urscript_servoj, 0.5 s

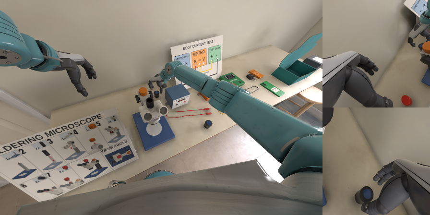R joints 68 10 -65 46 68 -48 -20, 641 -62 84, 0 0 -100, 70 71 0, 57, tips 15 11 124, 21 83 125, 4 82 125. L joints 112 56 -93 127 68 -78 69, 468 198 334, 0 0 -100, -100 9 0, 74, tips 15 -3 125, 21 -91 126, 4 -91 126. Torso joints 322. Base. Camera 134 -12 607, 56 -9 -82, -16 -99 0
servoj([1.1841, 0.1768, -1.1263, 0.7960, 1.1899, -0.8383, -0.3429]) # right
rq_move(104) # right
set_thumb([0.015, 0.011, 0.124]) # right
set_index([0.021, 0.083, 0.125]) # right
set_middle([0.004, 0.082, 0.125]) # right
servoj([1.9474, 0.9798, -1.6198, 2.2125, 1.1921, -1.3616, 1.1957]) # left
rq_move(60) # left
set_thumb([0.015, -0.003, 0.125]) # left
set_index([0.021, -0.091, 0.126]) # left
set_middle([0.004, -0.091, 0.126]) # left
set_torso([0.322])
set_base([0.000, 0.000, 0.0000])

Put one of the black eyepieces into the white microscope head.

servoj([1.1510, 0.0880, -1.1147, 0.5853, 1.2605, -0.7443, -0.5118]) # right
rq_move(148) # right
set_thumb([0.016, 0.019, 0.124]) # right
set_index([0.021, 0.073, 0.125]) # right
set_middle([0.004, 0.073, 0.125]) # right
servoj([1.9420, 0.9793, -1.6234, 2.2130, 1.1857, -1.3583, 1.1984]) # left
set_thumb([0.015, -0.002, 0.125]) # left
set_middle([0.004, -0.092, 0.126]) # left
set_torso([0.324])
set_base([0.000, 0.000, 0.0001])
